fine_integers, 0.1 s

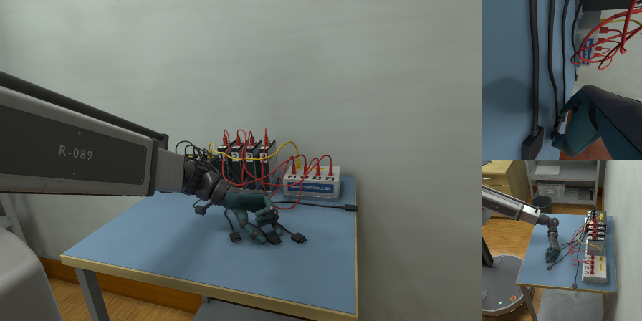R 552 -166 10, -48 -63 -61, 79 -61 0, 14, tips 13 26 121, 15 74 123, 7 36 86, -8 31 78, -18 32 70. Base. Camera 3 -329 386, 88 35 -31, 34 -94 -9
55249,-16568,1049,22603,11068,-11102,1432,1337,2570,12147,1486,7442,12255,658,3562,8643,-826,3143,7847,-1764,3229,6987,0,0,0

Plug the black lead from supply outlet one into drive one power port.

55061,-16770,1074,22605,11068,-11100,1485,1457,2444,12164,1480,7232,12252,654,3588,8700,-825,3145,7834,-1747,3264,7075,-10,1,0
